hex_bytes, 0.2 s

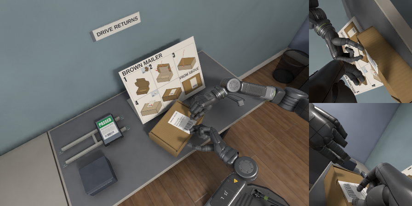R 123 734 409, -52 76 -38, -72 -63 -28, 5, tips 15 32 124, 15 61 125, 6 43 74, -10 40 66, -22 39 60. L 95 691 293, -94 23 25, -27 -8 -96, 46, tips 15 -14 124, 24 -75 125, 6 -75 125, -10 -40 66, -21 -39 59. Base. Camera 1644, -7 82 56, 100 8 0

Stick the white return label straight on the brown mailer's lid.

800800800800800800F898008008008008008008008008008008008008008008008477857D37FF9C845299E8007D580080082580080C82A800800800800800800800800800800
